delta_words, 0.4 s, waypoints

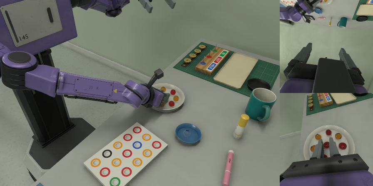R 92 584 670, 55 55 62, 75 0 -66, 22. L 81 306 867, 46 37 -81, 86 3 50, 94. Camera 612, 0 65 76, 100 0 0

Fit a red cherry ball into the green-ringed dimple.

R left 9 up 27 near 13 cw 1 close 22 L right 7 down 26 near 22 tipaway 2 cw 2 tipleft 1
